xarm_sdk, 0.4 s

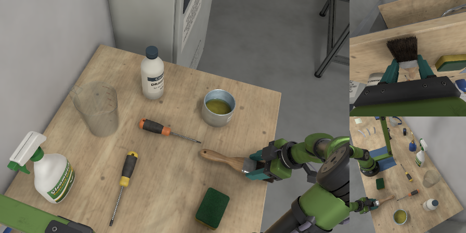R 338 -47 937, 1 47 -89, -100 1 0, 50. Camera -60 102 1732, 52 13 -85, 30 -95 4
arm.set_servo_cartesian([337.9, -46.8, 936.9, -179.9, 27.7, -90.6])
arm.set_gripper_position(452)

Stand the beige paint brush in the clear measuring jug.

arm.set_servo_cartesian([339.6, -15.5, 1018.5, -174.3, 25.7, -79.0])
arm.set_gripper_position(362)
